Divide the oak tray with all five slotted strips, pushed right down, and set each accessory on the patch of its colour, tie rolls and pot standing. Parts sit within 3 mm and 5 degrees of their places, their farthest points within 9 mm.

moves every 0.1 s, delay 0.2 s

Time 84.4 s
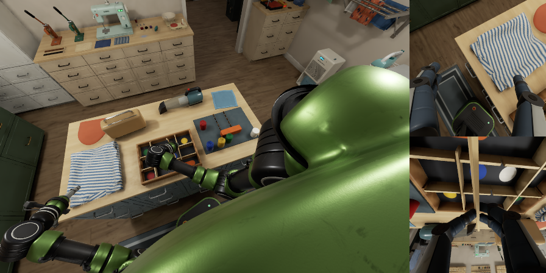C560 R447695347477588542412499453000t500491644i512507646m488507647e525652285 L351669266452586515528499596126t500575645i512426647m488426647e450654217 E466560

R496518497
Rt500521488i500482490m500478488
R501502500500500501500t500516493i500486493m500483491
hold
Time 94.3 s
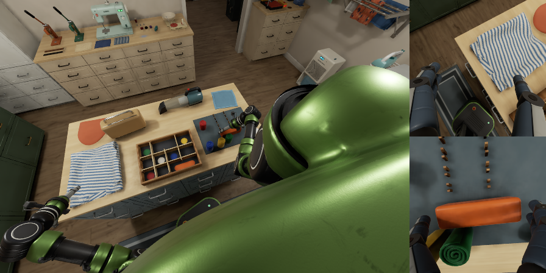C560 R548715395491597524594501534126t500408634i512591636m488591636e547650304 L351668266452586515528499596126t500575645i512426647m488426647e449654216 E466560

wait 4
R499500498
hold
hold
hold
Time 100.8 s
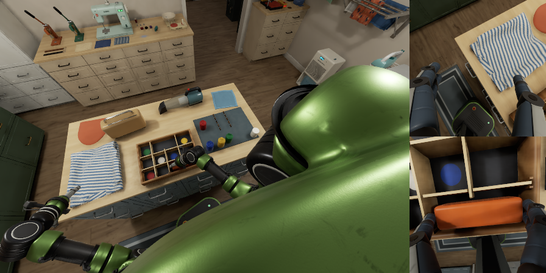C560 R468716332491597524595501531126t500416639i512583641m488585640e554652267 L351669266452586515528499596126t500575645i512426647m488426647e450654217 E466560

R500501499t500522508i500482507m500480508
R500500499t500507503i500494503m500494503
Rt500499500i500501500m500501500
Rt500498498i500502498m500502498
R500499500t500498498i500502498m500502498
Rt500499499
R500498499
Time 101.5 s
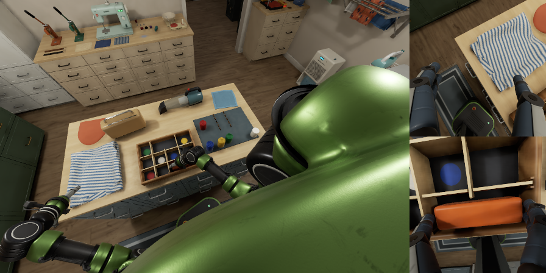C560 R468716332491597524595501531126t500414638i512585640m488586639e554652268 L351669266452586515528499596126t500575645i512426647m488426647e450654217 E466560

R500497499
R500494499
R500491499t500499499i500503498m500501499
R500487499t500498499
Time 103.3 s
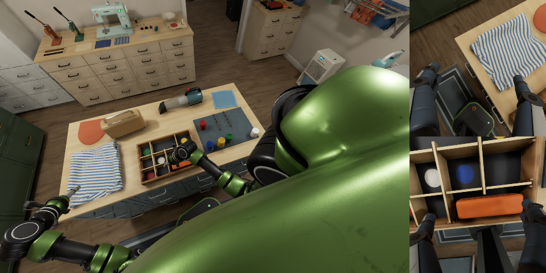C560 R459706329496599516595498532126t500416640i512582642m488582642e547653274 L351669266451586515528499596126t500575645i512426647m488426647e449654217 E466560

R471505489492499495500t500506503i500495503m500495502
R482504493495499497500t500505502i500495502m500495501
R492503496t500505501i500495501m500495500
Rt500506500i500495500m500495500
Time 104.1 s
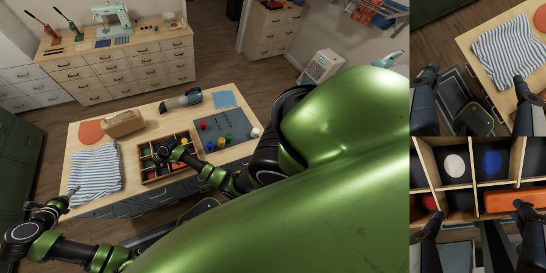C560 R445707324505600502594495534121t500430645i512569647m488568647e533653284 L351669266452586515528499596126t500575645i512426647m488426647e450654217 E466560

Rt500505500i500496500m500495500
R501501500t500505500i500496500m500495500
Rt500505500i500496500m500495500
Rt500505500i500496500m500495500
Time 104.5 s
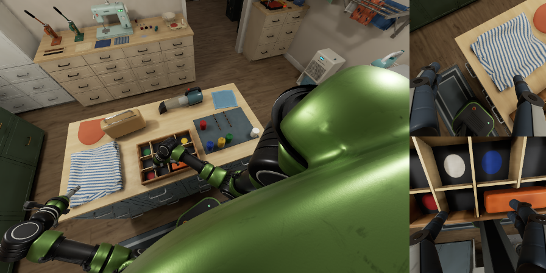C560 R445707324505600502594495534109t500436646i512563647m488561647e533653284 L351669266452586515528499596126t500575645i512426647m488426647e450654217 E466560

R500501499t500505500i500496500m500495500
Rt500505500i500496500m500495500
Rt500505500i500496500m500495500
Rt500505500i500495500m500495500
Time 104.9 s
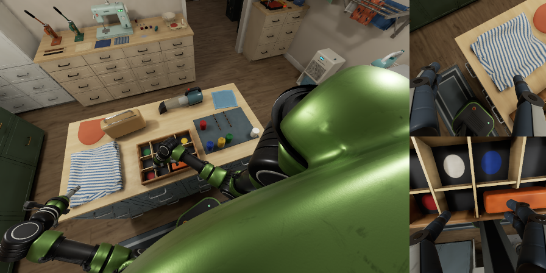C560 R445707324505600502594495534097t500443646i512558647m488555646e533653284 L351669266452586515528499596126t500575645i512426647m488426647e450654217 E466560

Rt500505500i500495500m500495500
Rt500505500i500495500m500495500
Rt500514500i500486500m500487500
Rt500522501i500482500m500485501
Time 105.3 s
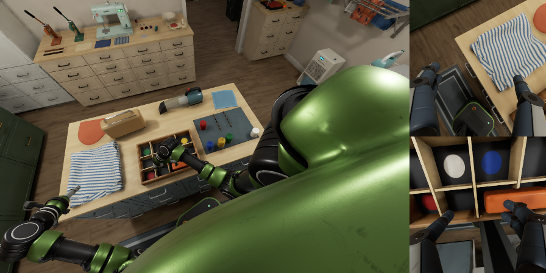C560 R445707324505600502594495534086t500449645i512553647m488549646e533653284 L351669266452586515528499596126t500575645i512426647m488426647e450654217 E466560

Rt500517502i500487502m500489502
Rt500516501i500489502m500490502
Rt500516500i500489502m500489502
Rt500518499i500487501m500487501
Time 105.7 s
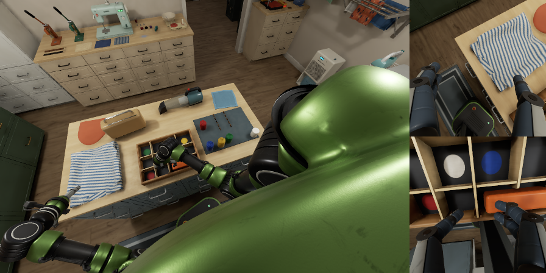C560 R445707324505600502594495534052t500468647i512537647m488536647e533653284 L351669266452586515528499596126t500575645i512426647m488426647e450654217 E466560

Rt500514498i500486499m500486499
Ri500485498m500485498
Ri500486498m500486498
Ri500489498
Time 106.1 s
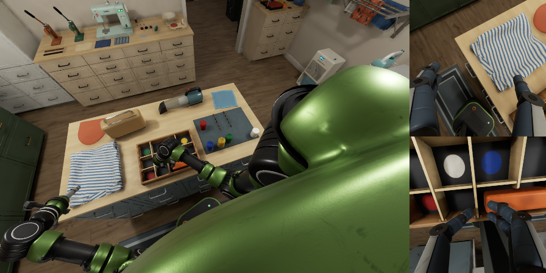C560 R445707324505600502594495534019t500487646i512523649m488522649e533653284 L351669266452586515528499596126t500575645i512426647m488426647e450654217 E466560

Rt500501500
hold
hold
hold
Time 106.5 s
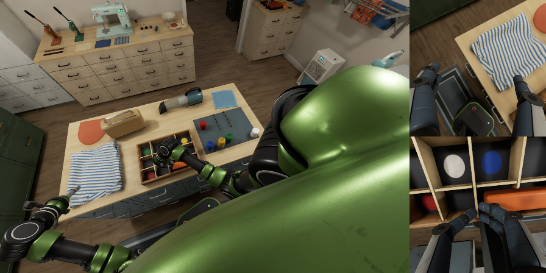C560 R445707324505600502594495534002t500490645i512509647m488509647e533653284 L351669266452586515528499596126t500575645i512426647m488426647e450654217 E466560

R500504499t500502500i500498500m500498499
R500508499t500506497i500495498m500494497
R500511499t500515492i500488495m500487494
R501511499t500522486i500482490m500481490
R501510499t500519489i500485492m500484492
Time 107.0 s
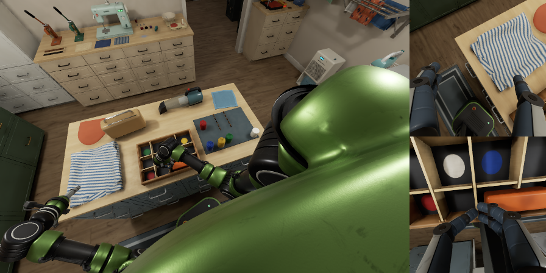C560 R445708324505600502594495534000t500493645i512506646m488506646e533653284 L351669266452586515528499596126t500575645i512426647m488426647e450654217 E466560

R500509499t500511494i500491495m500490495
R500509499t500504498i500496498m500495498
R500509499t500498501i500501501m500500501
R500509499t500495503i500504502m500503502
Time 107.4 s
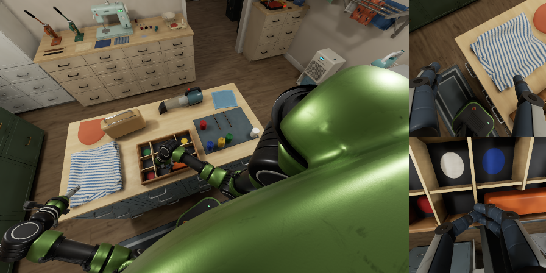C560 R445712324505600502594495534000t500499641i512502644m488502644e533653284 L351669266452586515528499596126t500575645i512426647m488426647e450654217 E466560

R501509499500500500500t500496502
R501508500m500503501
hold
Rt500499500
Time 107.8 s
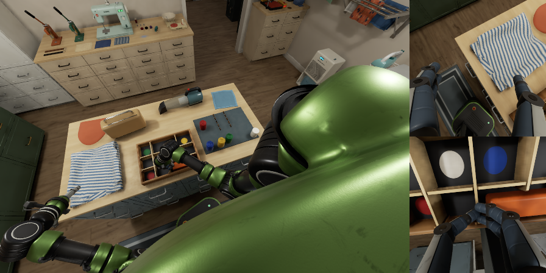C560 R444714324505600502594495534000t500495644i512504645m488503645e532653285 L351669266452586515528499596126t500575645i512426647m488426647e450654217 E466560

hold
Ri500503502
hold
Ri500502502
R501505499i500503502
R501496499t500489503i500513504m500513504
R501485499t500470504i500530505m500531505
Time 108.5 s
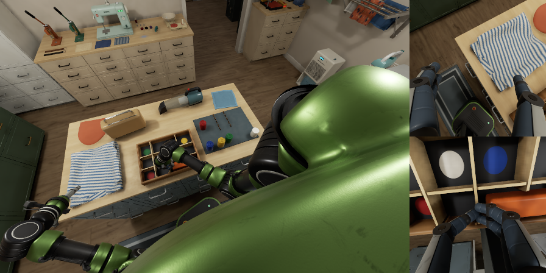C560 R444714324505600502594495534000t500494643i512504644m488503644e532653285 L351669267452586515528499596126t500575645i512426647m488426647e449654217 E466560

R503471501t500459502i500542502m500543502
R507462503501500501500t500468499
R518462508503500501500t500481498i500521498m500521498
R529466514504500502500m500509498
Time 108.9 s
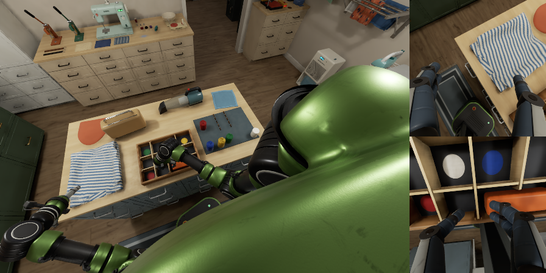C560 R445707324505600502594495534058t500461647i512536649m488536649e533653284 L351669266452586515528499596126t500575645i512426647m488426647e450654216 E466560

R539474520505499502500i500504499
R544482524506499503500
R547489525507499503500
R547494526507500503500
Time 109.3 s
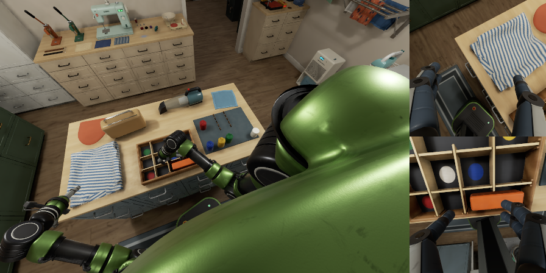C560 R456695330502600507594496535084t500449646i512550647m488549647e538654281 L351669266452586515528499596126t500575645i512426647m488426647e450654217 E466560

R548497526507500503500
R548499526507500503500
R548501525507500503500
R548501525507500503500
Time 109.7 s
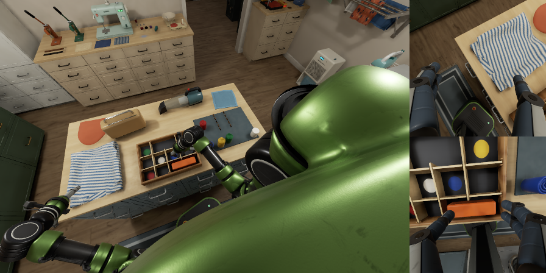C560 R473693340497599515594498535084t500449646i512550647m488550646e545654274 L351669266452586515528499596126t500575645i512426647m488426647e450654217 E466560

R548502525507500502500
R548503526507500503500
R548506526507500503500
R547508525507500503500
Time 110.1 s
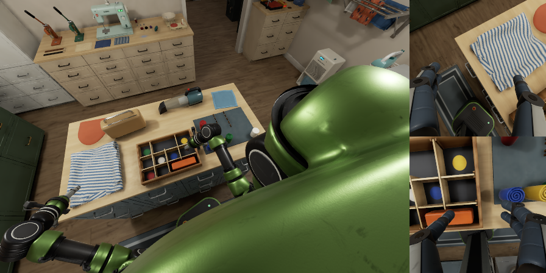C560 R490693350492597523594499535084t500449646i512550647m488550646e547653267 L351669266452586515528499596126t500575645i512426647m488426647e449654217 E466560

R542511522506500502500
R535515519506500501500
R522518512
R510518505502500500500
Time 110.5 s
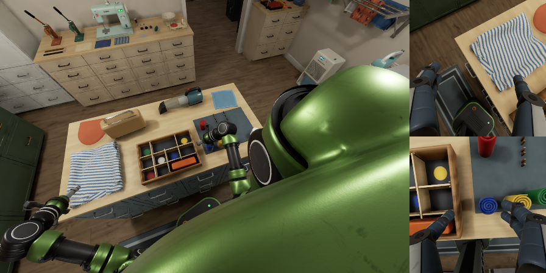C560 R506696360488595530594501535084t500449646i512550647m488550646e543652264 L351669266452586515528499596126t500575645i512426647m488426647e449654217 E466560

R502512500
hold
R500502499
R500501499
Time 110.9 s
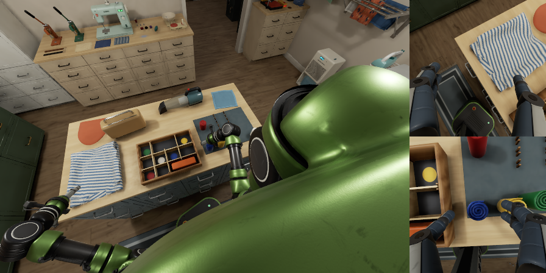C560 R510701362487594533594500535084t500449646i512550647m488550646e542653264 L351669266452586515528499596126t500575645i512426647m488426647e449654217 E466560

hold
R500501499t500504500i500496500m500496500
R500504498m500495500
R500508498t500505500i500495500m500495500
R500512498t500505500i500495500m500495500
R500515498t500505500i500495500m500495500
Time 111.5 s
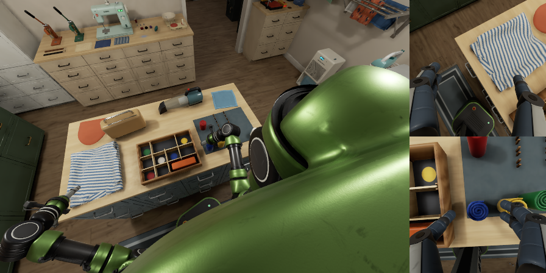C560 R510702362488594533594500535079t500451646i512547647m488547646e542653264 L351669266452586515528499596126t500575645i512426647m488426647e449654217 E466560

R500515498t500505500i500495500m500495500
R500515498t500505500i500495500m500495500
R500513498t500505500i500495500m500495500
R500512498t500505500i500495500m500495500
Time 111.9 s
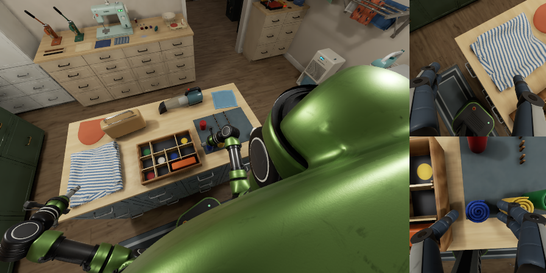C560 R510706362488594533594500535068t500457646i512542647m488541646e542652264 L351669266452586515528499596126t500575645i512426647m488426647e449654217 E466560

R500509499t500505500i500495500m500495500
R500506499t500505500i500495500m500495500
Rt500505500i500495500m500495500
Rt500505500i500495500m500495500
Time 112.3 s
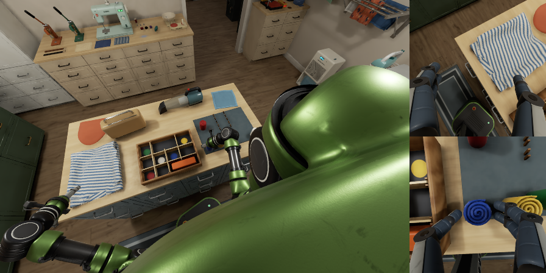C560 R510710362488594533594500535056t500463646i512536647m488536646e542652264 L351669266452586515528499596126t500575645i512426647m488426647e449654217 E466560

Rt500505500i500495500m500495500
Rt500501500i500499500m500499500
Rt500505499i500497499m500497499
Rt500509498i500493499m500494499
Rt500512497i500491498m500491498
hold
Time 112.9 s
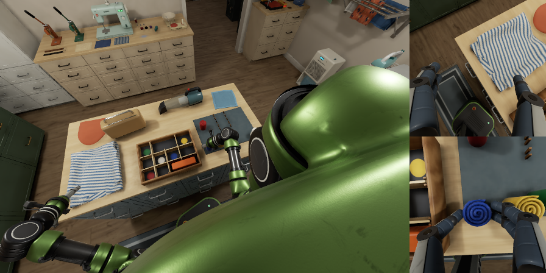C560 R510711362488594533594500535047t500467646i512532647m488532647e542652264 L351669266452586515528499596126t500575645i512426647m488426647e449654217 E466560

Rt500511497i500490498m500491498
hold
hold
hold
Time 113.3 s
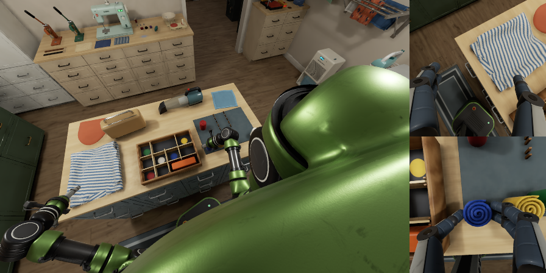C560 R510711362488594533594500535045t500469645i512531647m488531646e542652264 L351669266452586515528499596126t500575645i512426647m488426647e449654217 E466560

R499500499
hold
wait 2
R500492499
R500482498
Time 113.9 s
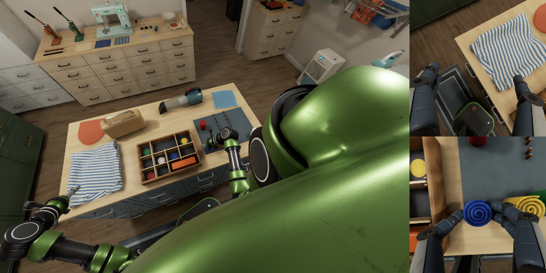C560 R510711362488594533594500535045t500469645i512531647m488531646e542652264 L351669266452586515528499596126t500575645i512426647m488426647e449654217 E466560

R496468497500498500500
R489459496500495500500
R472458493500487500500
R456464489500480500500
